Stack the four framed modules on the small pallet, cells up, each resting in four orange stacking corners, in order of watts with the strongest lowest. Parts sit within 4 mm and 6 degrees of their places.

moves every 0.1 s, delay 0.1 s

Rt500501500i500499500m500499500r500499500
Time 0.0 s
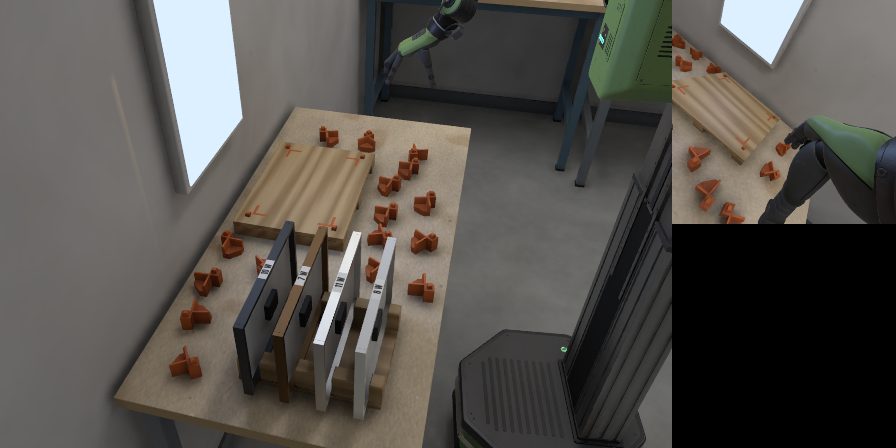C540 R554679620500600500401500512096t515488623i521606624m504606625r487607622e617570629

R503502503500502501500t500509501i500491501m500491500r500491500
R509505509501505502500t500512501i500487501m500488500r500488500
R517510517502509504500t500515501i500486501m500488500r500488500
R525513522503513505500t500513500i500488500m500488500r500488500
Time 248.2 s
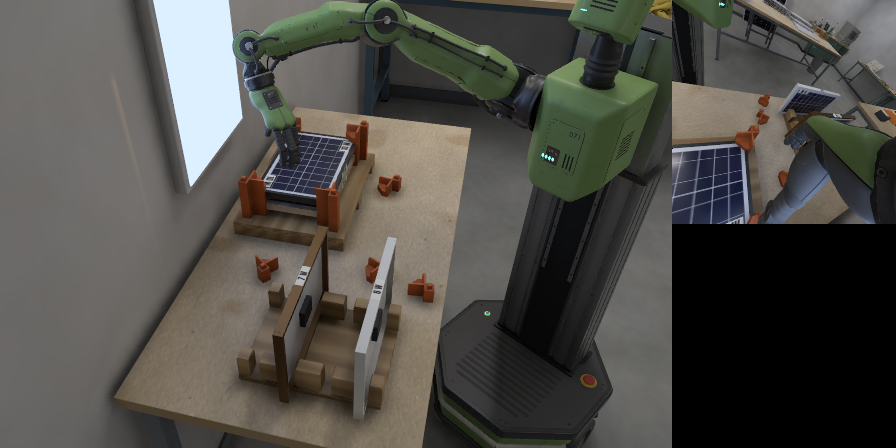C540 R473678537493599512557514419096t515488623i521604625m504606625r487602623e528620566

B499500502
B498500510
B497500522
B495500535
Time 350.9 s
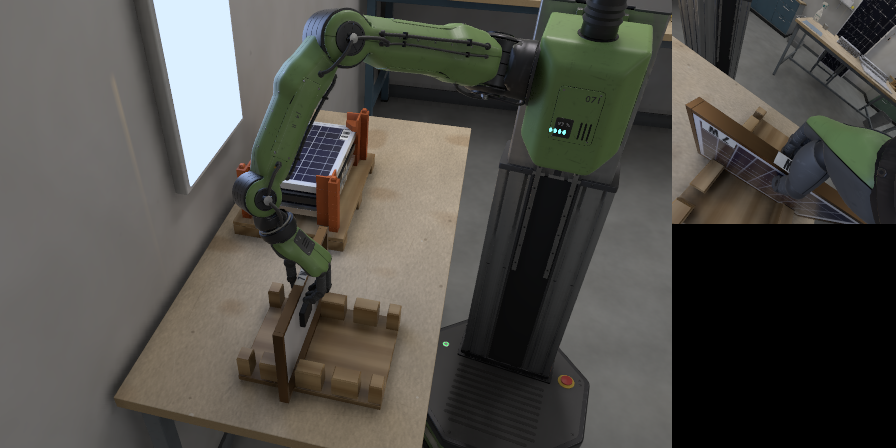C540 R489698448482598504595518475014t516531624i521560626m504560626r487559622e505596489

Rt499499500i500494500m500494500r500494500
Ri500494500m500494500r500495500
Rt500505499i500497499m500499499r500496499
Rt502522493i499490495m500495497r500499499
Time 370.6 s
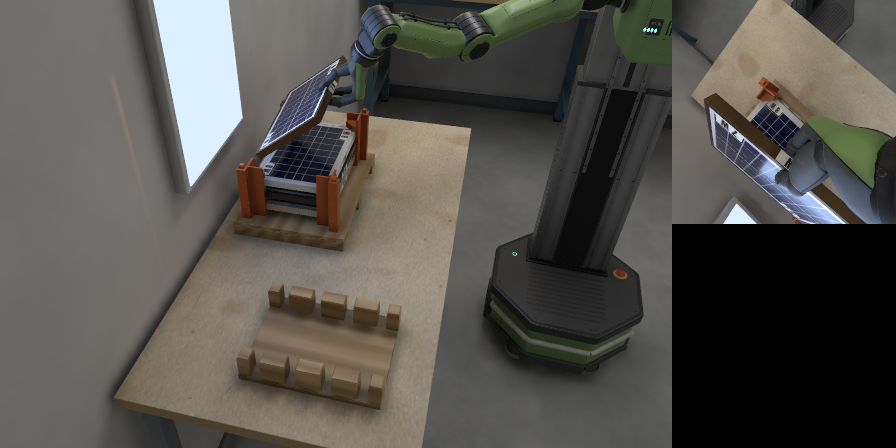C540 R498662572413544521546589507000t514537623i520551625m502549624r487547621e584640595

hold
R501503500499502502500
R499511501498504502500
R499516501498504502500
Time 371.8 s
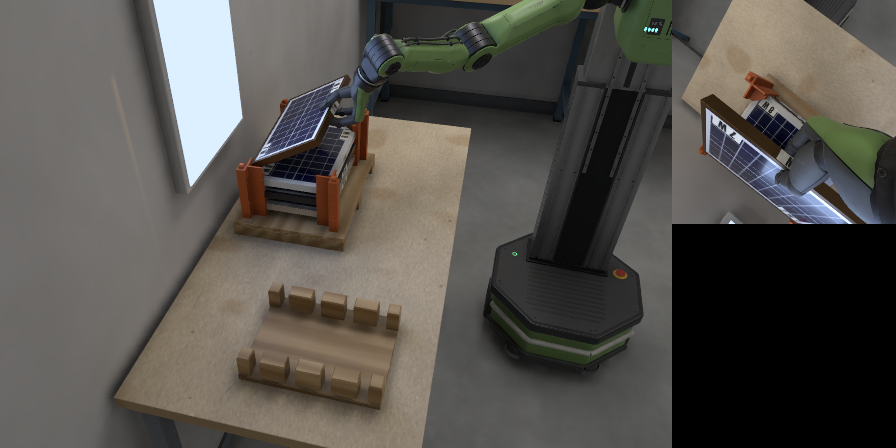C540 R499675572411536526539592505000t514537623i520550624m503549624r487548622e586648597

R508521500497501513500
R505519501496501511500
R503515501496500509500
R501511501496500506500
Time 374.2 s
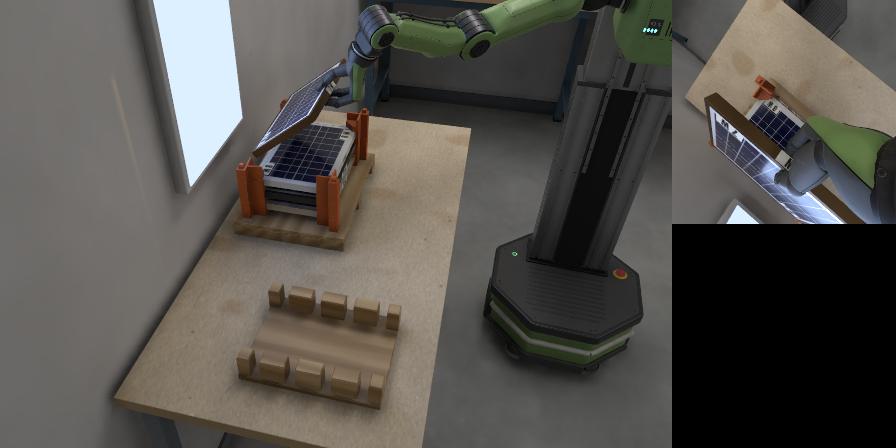C540 R496663573413544523546589502000t515537623i520551624m503549624r488547621e584638595

hold
R502497500
hold
hold
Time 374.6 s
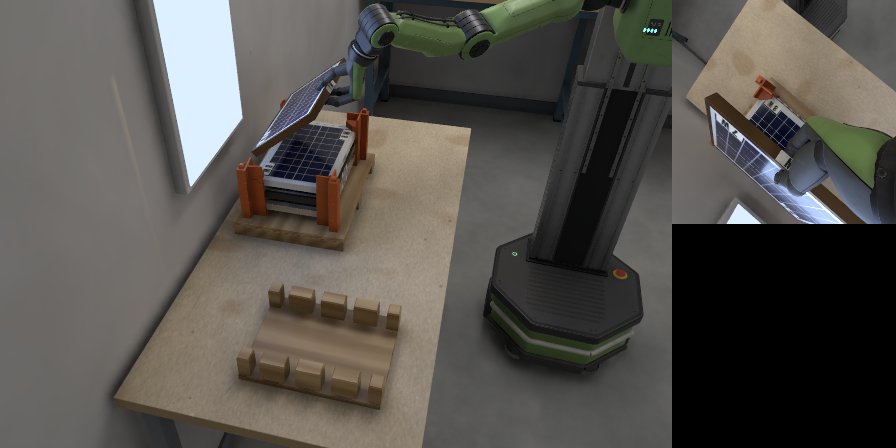C540 R496662573413544523546589502000t515537623i520551625m503549624r488547621e584638595

hold
R499500499499499500500
R497504499498498498500
R499508499499499498500
R500510499
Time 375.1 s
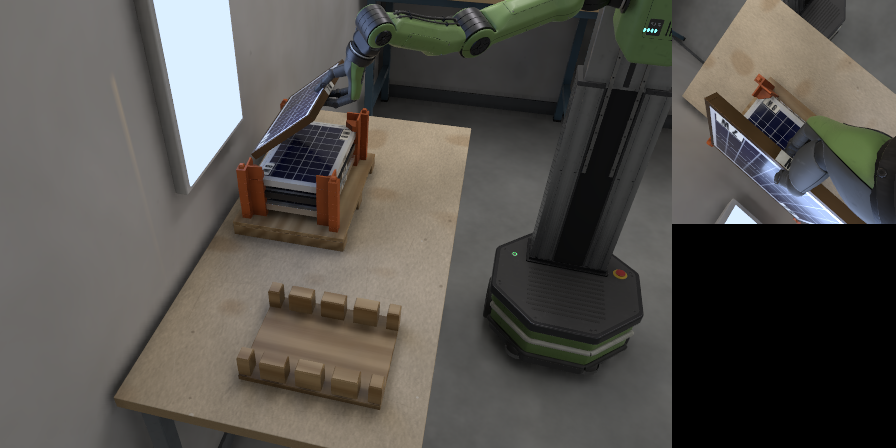C540 R495664572414547521548588501000t515537623i520551625m503549624r488547621e584636594

R501509499
R501507499
R502506499
R502506500501500502500
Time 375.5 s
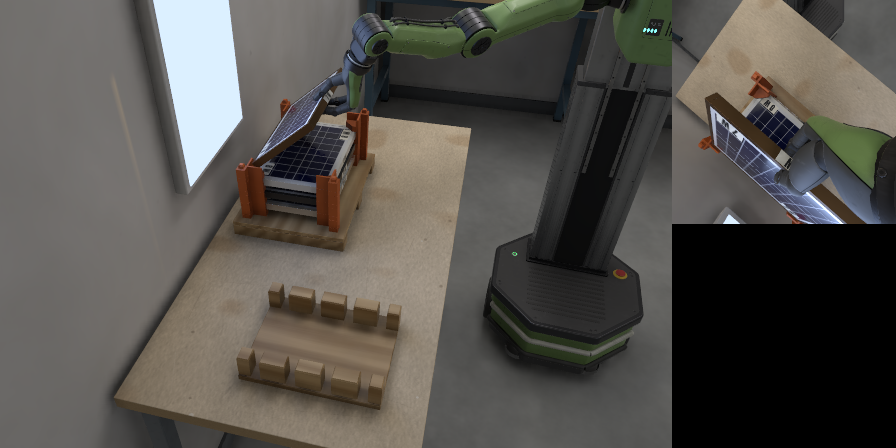C540 R495669572415548521549587501000t515537623i520551625m503549624r488547621e584637593

R505508498502501505500
R509509496503501508500
R512513496505501511500
R513516499504500513500
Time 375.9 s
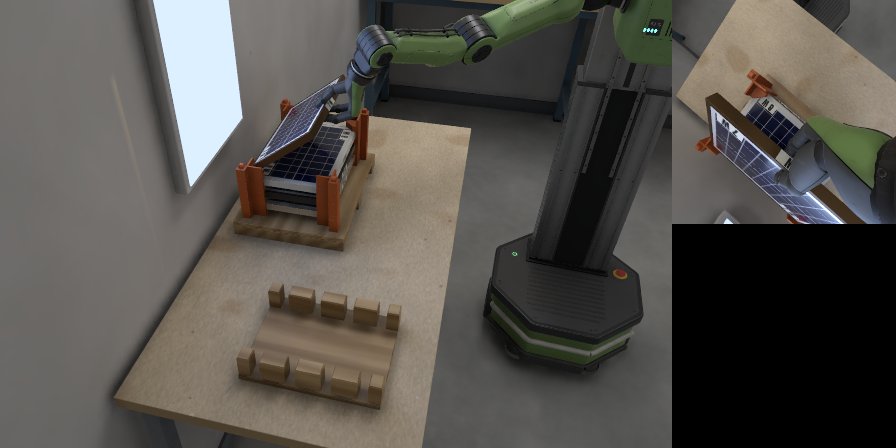C540 R496673571413544523546589503000t515537623i520551625m503549624r488547621e585643594

R512519500502500515500
R510521501499500516500
R508520501497500513500
R505517501495500510500
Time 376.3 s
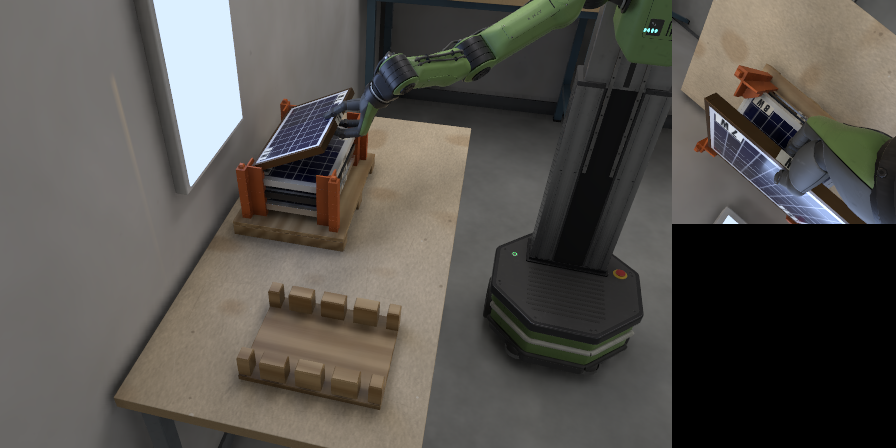C540 R501681570406523524525597505000t515537623i520550624m503549624r488547621e589658604

R503512500496500508500
R502508500497500505500e502506508
R500504499498500503500e503497503
R500501499
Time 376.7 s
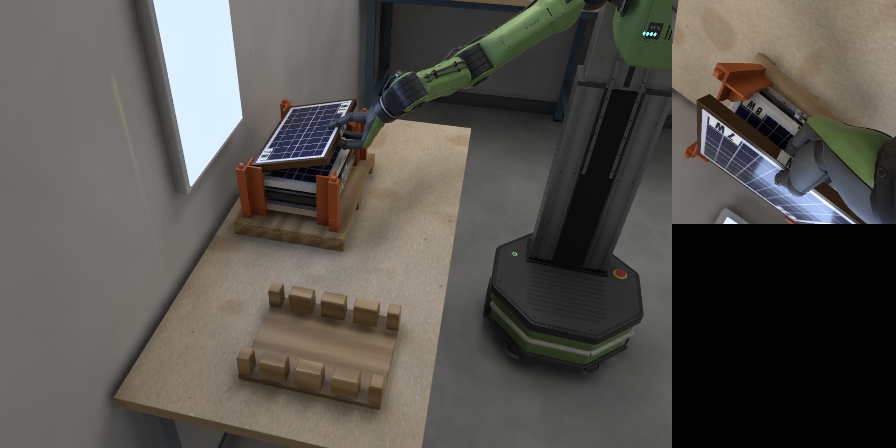C540 R503687570404514522514599500000t514536624i520549624m503549624r487548622e590665610

Re501501499
Re501495498
Re502491498
R501499500499500500500e502493498
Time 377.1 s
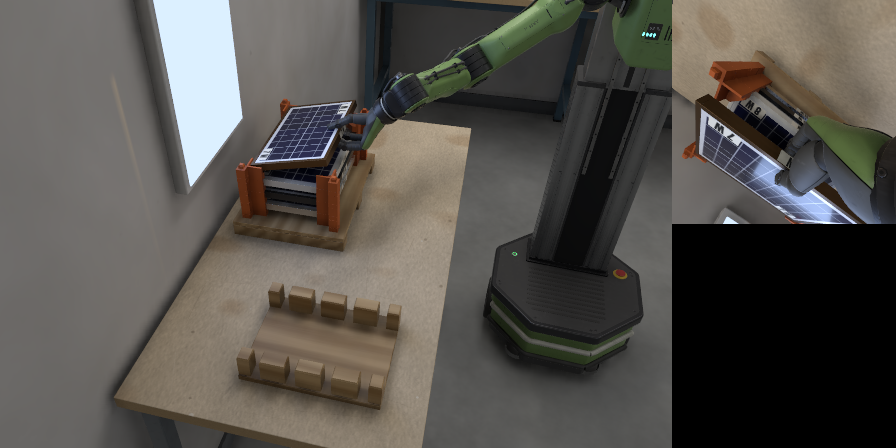C540 R502688570403513522513599499000t514536624i520549624m503549624r487549622e590666611

Re501492499
hold
Rt504531485i499481489m502490494r501494497
R499499499499501499500t501512496i500493497m501497498r500498499
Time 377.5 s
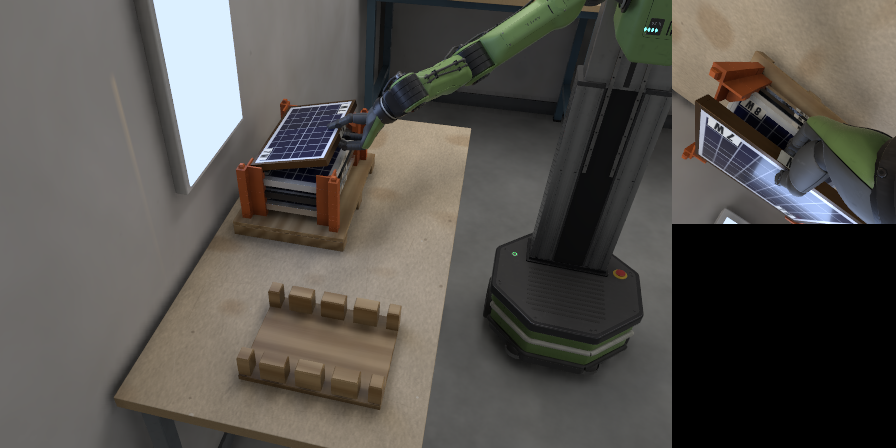C540 R502688571403513522513599499000t514536624i520549624m503549624r487549622e591664611

R499499499499503498500t500499500i500501500m500501500r500501500
R499499500499503498500t500498500i500502500m500502500r500502500
R498499500499503498500t500497500i500503500m500503500r500503500
Rt500496500i500503500m500504500r500504500
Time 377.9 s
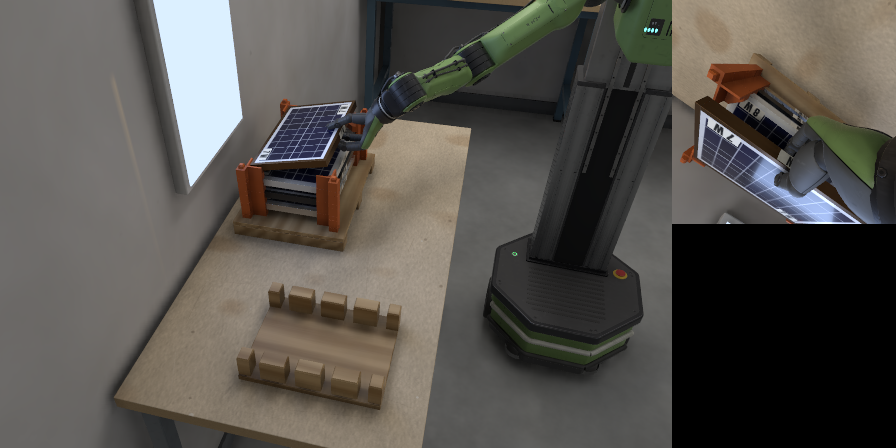C540 R502688571404516525516599498002t513534624i521552625m502551625r487551622e591663609

R499498500499502499500t501490500i500514500m500515500r500515500
Rt501483500i500522499m501525500r500528499
Rt501477501i499532498m502533498r502532497
R500500500t501477501i499535496m504529499r503530496
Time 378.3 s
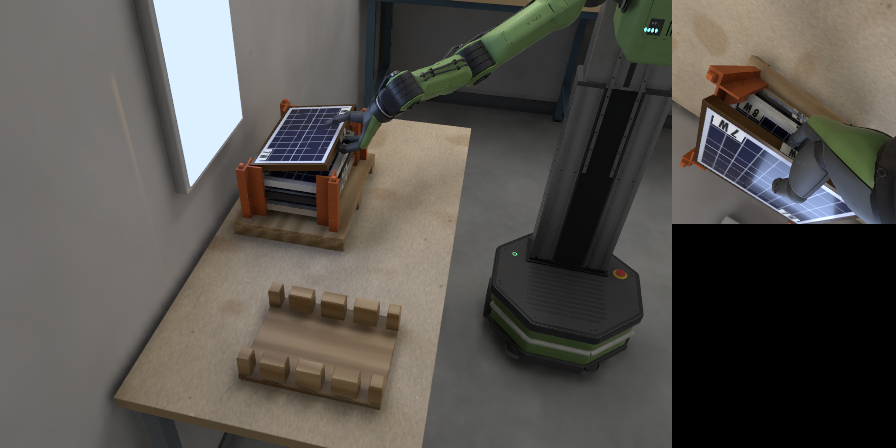C540 R502688571405518527517598496028t514524624i521568625m502567625r486567623e590662607

Rt501486500i499526496m502514500r501514499
Ri500514497m500502501r499503501
Ri501503499m499497501
Ri501495502r499495502
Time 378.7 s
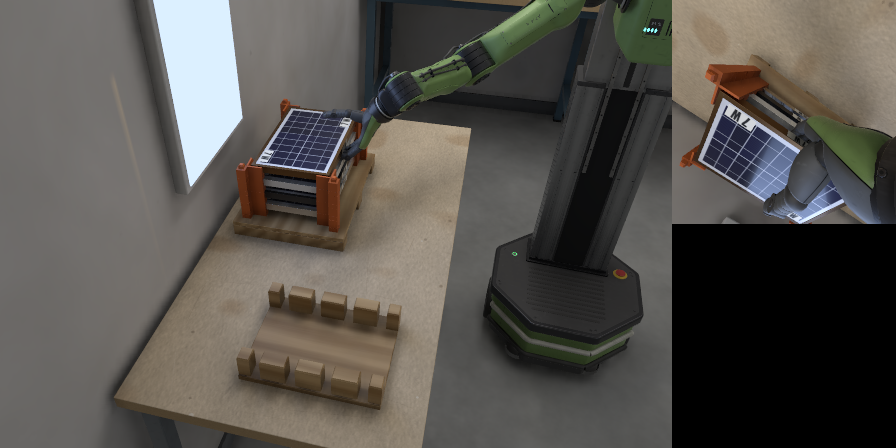C540 R501688571405517527517598496080t515503624i520606621m504593624r488595620e590662607

R501497498499501498500t500493500i501494504m500507500r500502502
R502495498499504495500t500485499i500499504m500516500r500512501
R504494497499506493500r500514500
R509496496499505494500i500498502m500508500
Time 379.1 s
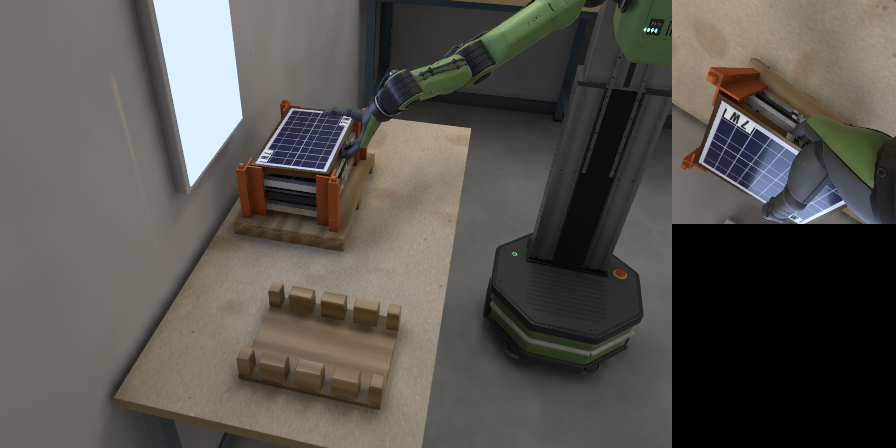C540 R502688571407521530520598495091t515496624i521605623m504598625r487599622e590661605

R512498496499504497500i500498500r500502499
R512498497
R512497497i500497501
R515495497i500498500
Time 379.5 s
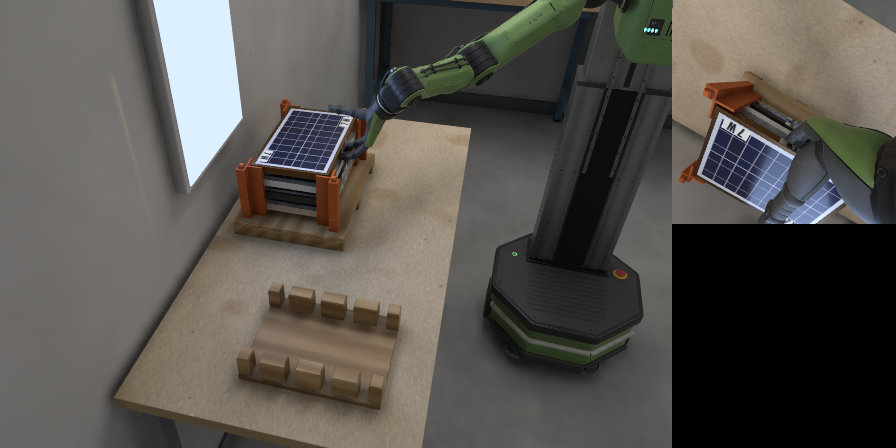C540 R506687570410526535525597493096t515488623i521606624m504606625r487607621e591661603

R516488496
R516477496500500500500i500502499
R517466495499500502500
R521460492498498504500i500505498
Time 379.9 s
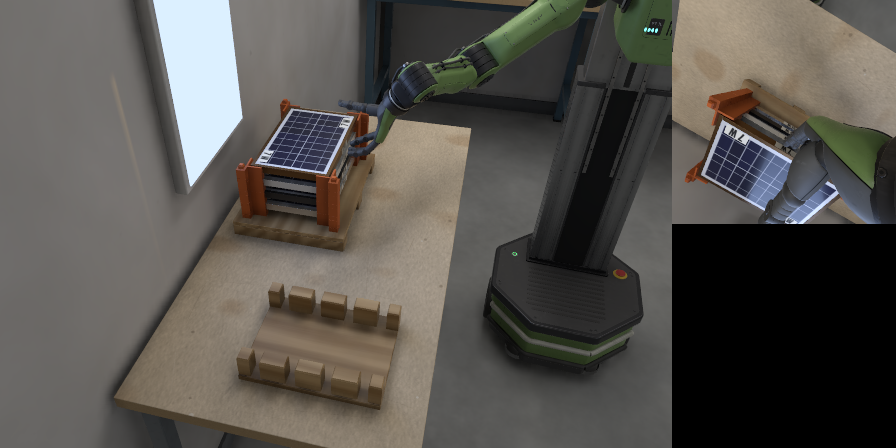C540 R513681567410525535524597493096t515488623i521601626m504607625r487607621e591662603

R525459492497497505500
R523462494497498504500
R518469496497498503500
R514477497498498503500
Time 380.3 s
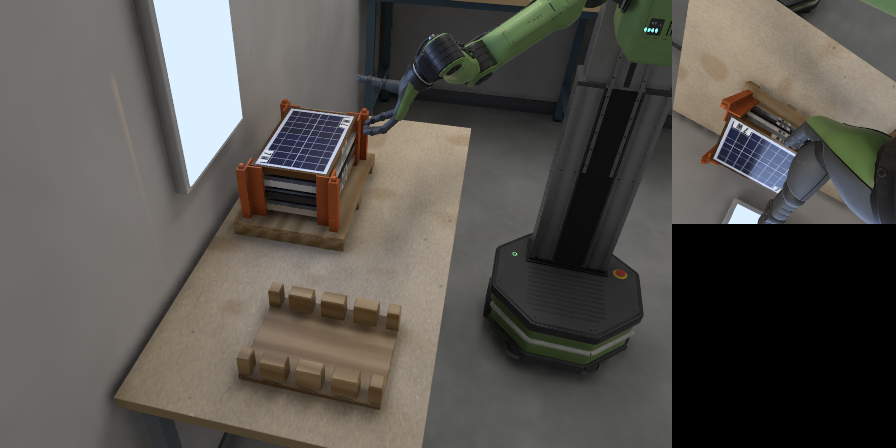C540 R522664564407521531519598490096t515488623i521601626m504607625r487607621e590661604

R510486499499498502500
R506493500499499501500
hold
hold
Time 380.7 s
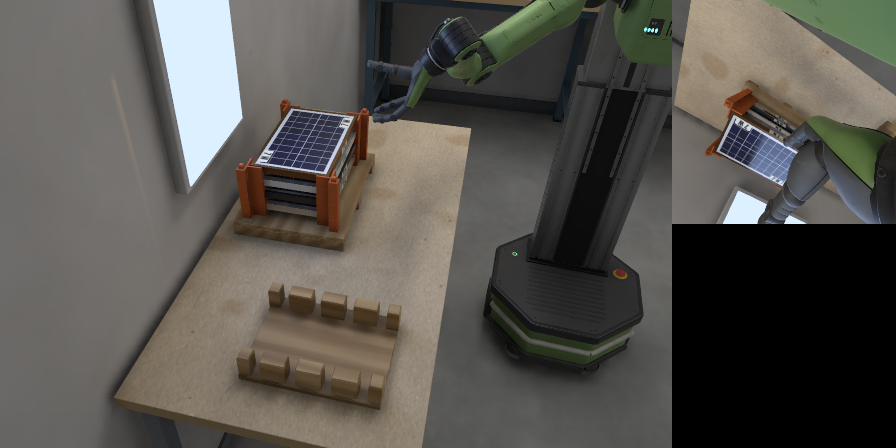C540 R527657562406519528516598488096t515488623i521601626m504607625r487607621e590660604

hold
hold
R500500500500500500500
R499501500
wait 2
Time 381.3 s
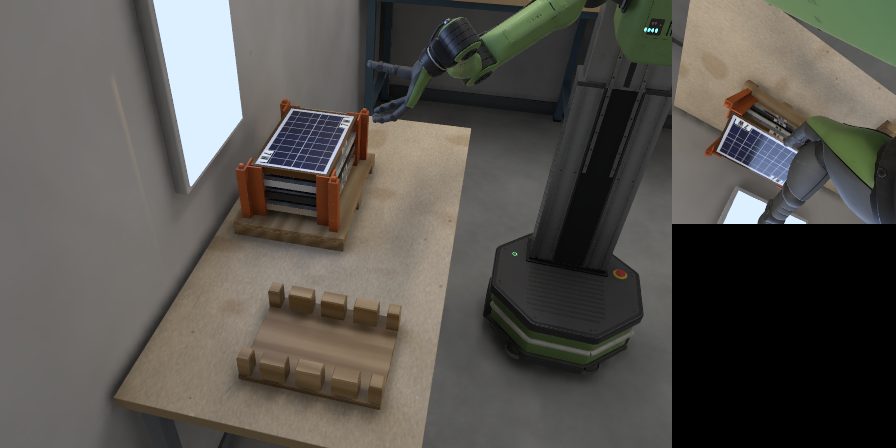C540 R527657563406519528516598488096t515488623i521601626m504607625r487607621e590660604

R500500500
hold
hold
hold
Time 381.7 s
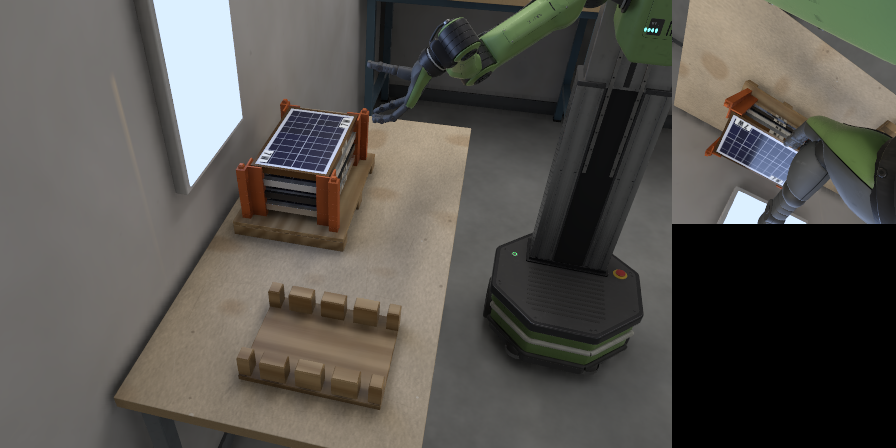C540 R527657563406519528516598488096t515488623i521601626m504607625r487607621e590660604

hold
hold
hold
hold
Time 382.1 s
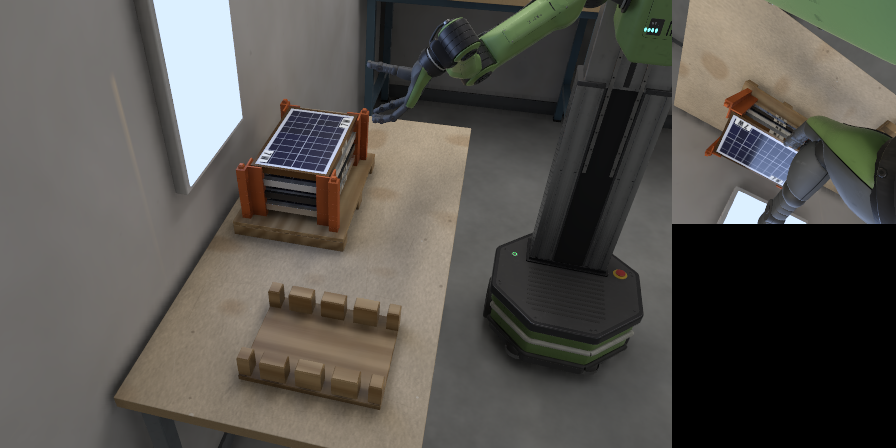C540 R527657563406519528516598488096t515488623i521601626m504607625r487607621e590660604

done
